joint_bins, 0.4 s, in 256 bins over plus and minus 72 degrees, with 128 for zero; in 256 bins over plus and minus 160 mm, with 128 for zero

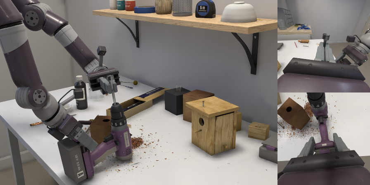R joints 4 73 3 93 115 33 15, 555 -114 106, 42 46 -78, 75 -66 1, 62. L joints -3 65 59 16 -64 -70 -152, 622 -32 247, 49 -87 -1, -87 -48 -11, 6. Torso joints 828. Camera 886 -1005 559, -18 93 -31, 98 17 -4

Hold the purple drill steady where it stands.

128 128 128 128 128 128 128 140 129 128 128 128 127 128 128 0 128
